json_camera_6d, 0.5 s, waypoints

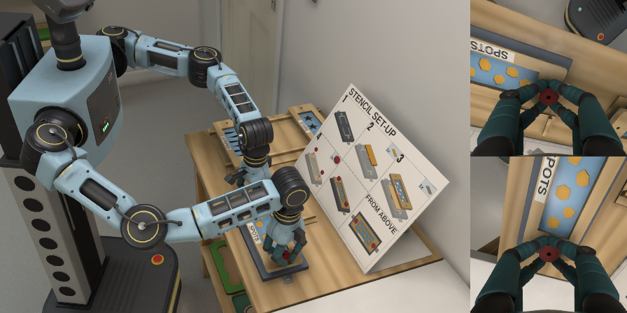R 114 233 1119, 0 77 64, 79 -39 47, 0, tips 19 -7 130, 19 6 130, -19 12 131, -19 -12 130. L 51 112 1264, 1 76 65, -59 -52 62, 0, tips 19 7 129, 19 -8 131, -19 -9 130, -19 8 130. Base. Camera 952, 0 -76 -65
{"right": {"position": [0.114, 0.233, 1.119], "rotation": [-0.613, -0.508, 0.605, 0.790, -0.392, 0.471], "gripper": 0.000, "thumb": [0.019, -0.007, 0.130], "index": [0.019, 0.006, 0.130], "middle": [-0.019, 0.012, 0.131], "ring": [-0.019, -0.012, 0.130]}, "left": {"position": [0.051, 0.112, 1.264], "rotation": [-0.810, 0.383, -0.444, -0.587, -0.522, 0.619], "gripper": 0.000, "thumb": [0.019, 0.007, 0.129], "index": [0.019, -0.008, 0.131], "middle": [-0.019, -0.009, 0.130], "ring": [-0.019, 0.008, 0.130]}, "base": [0.000, 0.000, 0.000]}

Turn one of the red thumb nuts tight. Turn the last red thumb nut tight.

{"right": {"position": [0.115, 0.232, 1.120], "rotation": [-0.574, -0.530, 0.624, 0.819, -0.375, 0.434], "gripper": 0.000, "thumb": [0.019, -0.004, 0.129], "index": [0.019, 0.001, 0.128], "middle": [-0.019, 0.007, 0.130], "ring": [-0.019, -0.006, 0.128]}, "left": {"position": [0.051, 0.111, 1.263], "rotation": [-0.836, 0.358, -0.417, -0.549, -0.541, 0.637], "gripper": 0.000, "thumb": [0.018, 0.004, 0.127], "index": [0.019, 0.002, 0.125], "middle": [-0.019, -0.001, 0.126], "ring": [-0.019, -0.002, 0.125]}, "base": [0.000, 0.000, 0.000]}
